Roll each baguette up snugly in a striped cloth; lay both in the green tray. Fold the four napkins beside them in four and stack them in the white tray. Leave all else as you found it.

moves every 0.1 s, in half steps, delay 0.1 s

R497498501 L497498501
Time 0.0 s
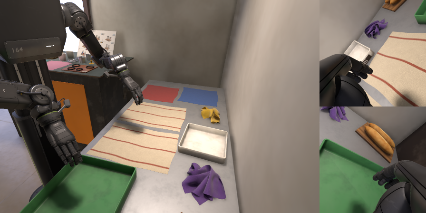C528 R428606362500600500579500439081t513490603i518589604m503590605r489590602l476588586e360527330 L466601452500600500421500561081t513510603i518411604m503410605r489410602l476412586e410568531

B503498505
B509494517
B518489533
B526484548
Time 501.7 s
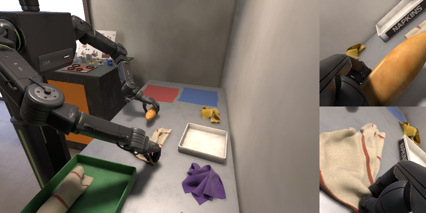C528 R493641393501600502557498582000t518536603i518548607m503542606r489538602l477540592e418560361 L492636484529596494407529520044t514487604i519431605m502431605r489430602l477426592e432562551

L503506541500504500500
L505508535500504500500
L505510531500504500500
L504508525500504500500
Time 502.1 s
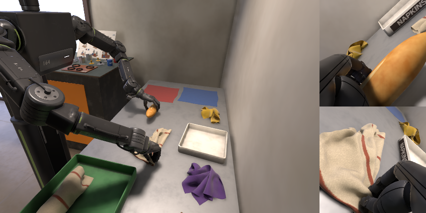C528 R493641393501600502557498582000t518536603i518548607m503542606r489538602l477540592e418560361 L493637491528596493407529523044t514487604i519431605m502431605r490430602l477426592e430559555

L503506518
L502504513
hold
hold
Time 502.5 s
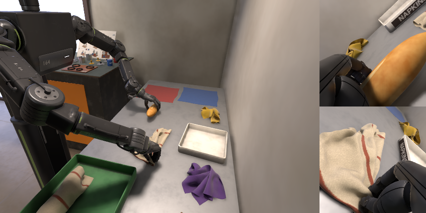C528 R493641393501600502557498582000t518536603i518548607m503542606r489538602l477540592e418560361 L494638495528596492407529524044t514487604i519431605m502431605r489430602l477426592e429558557

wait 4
L498496496
hold
hold
hold
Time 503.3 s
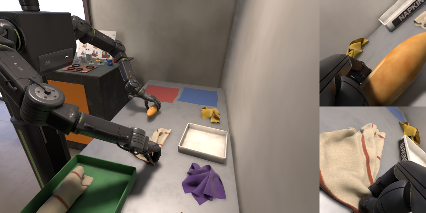C528 R493641393501600502557498582000t518536603i518548607m503542606r489538602l477540592e419560361 L494638495528596492407529524044t514487604i519431605m502431605r490430602l477426592e429558557

L498500499t501472493i499517498m501510499r500504500
Lt500490499i500506500m500503500r500501500
Lt500501500i500499500m500499500r500499500
Lt500501500r500499500l500499500
Lt500501500i499498500m500498500r500498500l500498499
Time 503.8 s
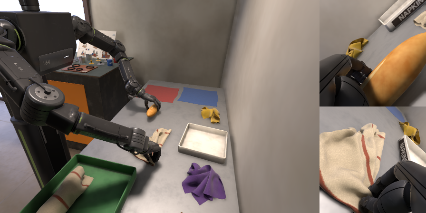C528 R493641393501600502557498582000t518536603i518548607m503542606r489538602l477540592e419560361 L494638495528596492407529524047t514489604i519430606m502430606r489429602l477426592e429558557

Li500498500m500498500r500497500l500497499
Lt500504500i500495500m500495500r500494500l500494498
Lt500512500i499489500m501490500r500490500l499489495
Lt499517499i499487499m501487500r501489500l500491496
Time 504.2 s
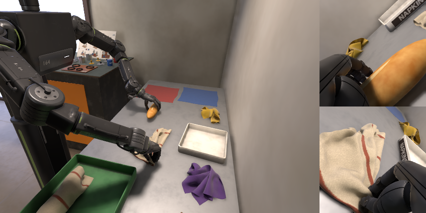C528 R493641393501600502557498582000t518536603i518548607m503542606r489538602l477540592e419560361 L494638495528596492407529524054t514492604i519426606m502426605r489426602l477424591e429558557

L498498499t499511500i499493500m501492500l500493497
Lt499503500i500499500m501498500r500497500l499495497
Li500502500r500501500l499498499
Li500502500r500501500l499499500
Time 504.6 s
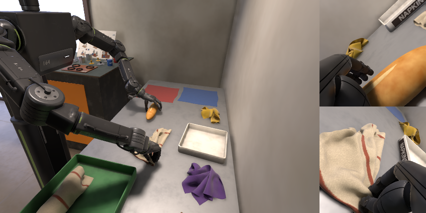C528 R493641393501600502557498582000t518536603i518548607m503542606r489538602l477540592e419560361 L494638495528596492407529524080t513507604i518414605m503415606r490415602l477415587e429558557

Ll500501500
Ll500501501
hold
hold
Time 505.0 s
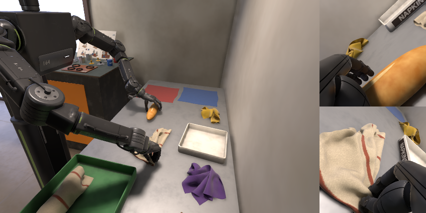C528 R493641393501600502557498582000t518536603i518548607m503542606r489538602l477540592e419560361 L494638495528596492407529524076t512505605i518416605m503416606r490416602l477416588e429558557

hold
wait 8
Le488512500
Le474524501
Le461536500
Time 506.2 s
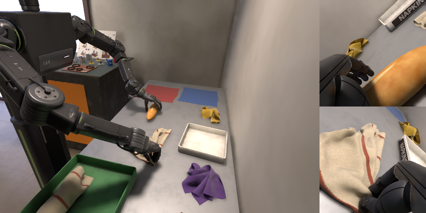C528 R493641393501600502557498582000t518536603i518548607m503542606r489538602l477540592e419560361 L494638495528596492407529524076t512505605i518416605m503416606r490416602l476416588e428559557

Le456540500
Le454542496
L498498499e451544492
R497500498 L498496499501500498500e457538491
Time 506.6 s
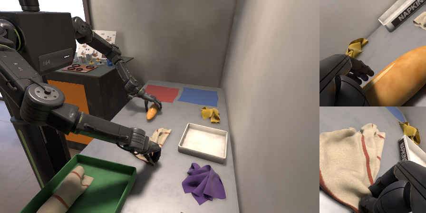C528 R493641393501600502557498582000t518536603i518548607m503542606r489538602l477540592e418560361 L494638495528596492407529524076t512505605i518416605m503416606r490416602l476416588e422565557

R496496500 L497492501e471524494
R496490500 L495486501
R495480501 L493476500
R494468503 L490464501
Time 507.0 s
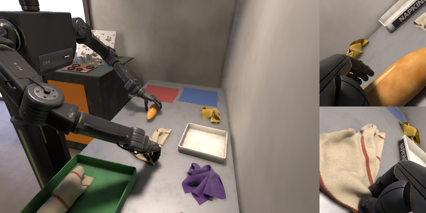C528 R493641393501600501557498582000t518536603i518548607m503542606r489538602l477540592e418560360 L494637495528596492408529525076t512505605i518416605m503416606r490416602l476416588e416569556

R491456507 L487452502
R490448508 L485444503
R490440508 L485440503500504500500
R490436508503502499500 L484440500498508499500
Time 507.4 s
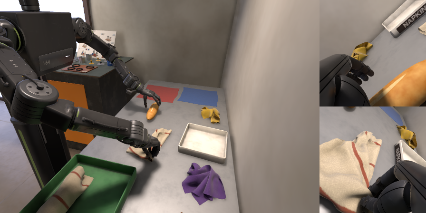C528 R492634394501600501557498582000t518536603i518548607m503542606r489538602l477540592e418555356 L492629496528596492408529524076t512505605i518416605m503416606r490416602l476416588e416565560

R488434512504502498500e496452467 L482442499497514498500
R488432512504504498500 L479448497496520495500
R487428513505506496500 L477454496496526495500
R485426514506506497500 L476460493495532492500
